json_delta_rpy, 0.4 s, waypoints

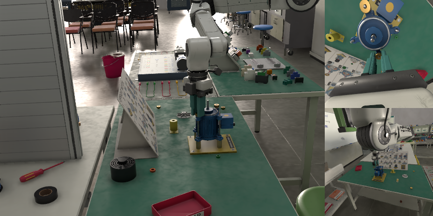R 739 181 888, 1 0 -100, -66 75 0, 18. Base. Camera 866 1382 1369, 0 -93 -36, -100 2 -5

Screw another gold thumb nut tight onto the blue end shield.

{"arm": {"position": {"x": -0.1, "y": -0.9, "z": 0.6}, "rotation": {"roll": 0.0, "pitch": 0.3, "yaw": -53.4}, "grip": 0.12}, "base": {"forward": 0.0, "left": -0.1, "turn_left": 0.0}}
